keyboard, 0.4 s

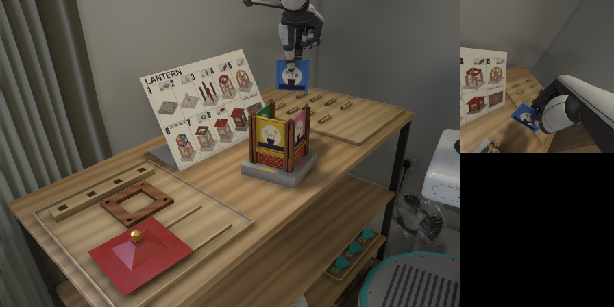R 165 308 1073, 2 99 10, 33 -10 94, 0, tips 22 57 176, 34 77 178, 9 77 178, -15 61 79, -31 59 72. Base. Camera 585, -3 49 87, 100 6 0

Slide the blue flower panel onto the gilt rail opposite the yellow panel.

> a17 r9 s65 e10
